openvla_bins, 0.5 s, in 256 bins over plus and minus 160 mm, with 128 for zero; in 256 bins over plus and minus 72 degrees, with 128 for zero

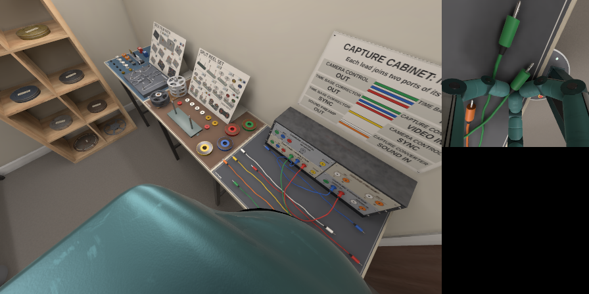R 358 471 596, -1 55 84, -87 41 -27, 8, tips 0 -18 136, 13 8 136, -3 2 137. Base. Camera 1614, 0 -55 -84

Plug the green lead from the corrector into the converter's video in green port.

128 128 128 128 128 128 0 128 132 126 123 125 125 133 125 124 128 128 128
